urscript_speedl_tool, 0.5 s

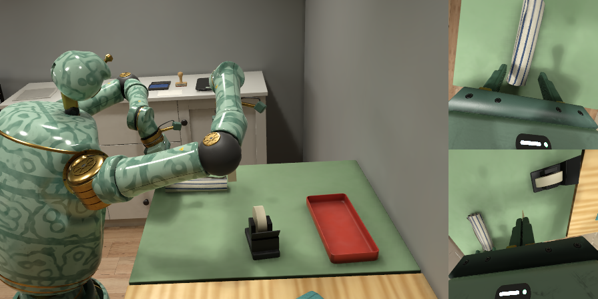R -8 533 1144, 1 99 -11, 9 -11 -99, 1. L -197 671 1333, 40 92 0, 0 0 -100, 66. Base. Camera 738, -2 41 91, 100 5 0

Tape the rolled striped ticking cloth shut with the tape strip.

speedl(in_tool([-0.087, -0.242, -0.026, -0.14, 0.00, 0.09]), a=5) # right
rq_move(254) # right
speedl(in_tool([0.000, 0.000, 0.000, 0.00, 0.00, 0.00]), a=5) # left
rq_move(101) # left
set_base([0.000, 0.000, 0.000])
